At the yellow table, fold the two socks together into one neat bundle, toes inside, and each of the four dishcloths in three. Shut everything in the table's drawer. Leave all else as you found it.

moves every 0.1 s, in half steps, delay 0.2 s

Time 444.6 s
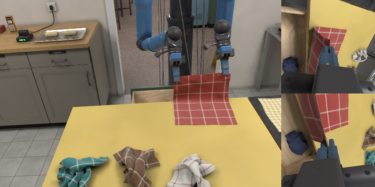C533 R530658511500586448499448414006e495641605 L589653512500583444499444417002e611640613

R500514472524500502500 L498522460528500500500
R500516474524500500500 L498524464528500500500
R498514480518502500500 L500520472524500500500
R498510488512500500500 L500514482516500500500
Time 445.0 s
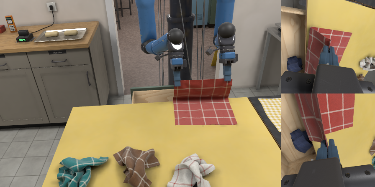C533 R530661504500594466499466406006e503641588 L589658502500593464499464407002e604641589

R500504496506500500500 L500506492508500500500
R500498500502500500500
R500498502
hold
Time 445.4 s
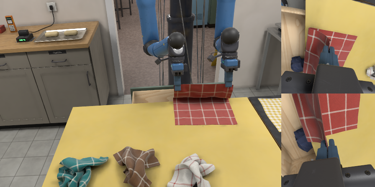C533 R530663501500597474499474403006e504640584 L589661499500597474499474403002e603640583

hold
hold
hold
R500506500504502500500 L500506496504502500500
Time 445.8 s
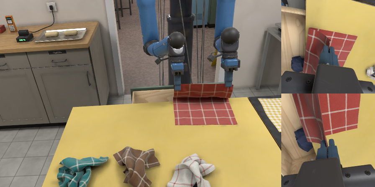C533 R530663502500597474499474403006e504640584 L589660499500597474499474403002e603641583

R502512498506504500500 L502514490506504500500
R504520496510506500500 L504522484510506500500
R504524494512508498500 L504528482512506500500
R504526494512506498500 L502532484512506500500
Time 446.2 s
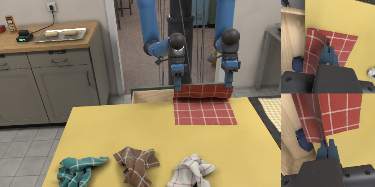C533 R530665501499597477497477403006e505640582 L589663497500597477497477403002e603640580

R504528498512504500500 L502532488512506500500
R502528500512504500500 L502530492512504498500
R502528500512502498500 L502532496512502498500
R502530502514500498500 L502532498512500500500
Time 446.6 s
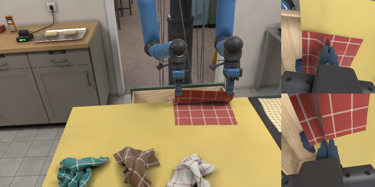C533 R531670500499599486493485401006e505639579 L590669494499599486493486401002e603639576

R502530502514500500500 L502532500514500500500
R502528502512500500500 L502534500514500498500
R500528504512500500500 L500532498512500498500
R500524504510500498500 L500526500510500500500
